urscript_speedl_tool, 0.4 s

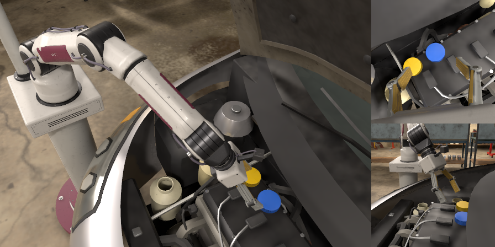R 213 749 428, 57 82 5, 10 0 -100, 114. Camera 1229, 2 75 67, 100 -3 0

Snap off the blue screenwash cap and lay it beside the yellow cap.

speedl(in_tool([-0.051, -0.027, -0.118, 0.00, 0.00, 0.00]), a=5)
rq_move(43)
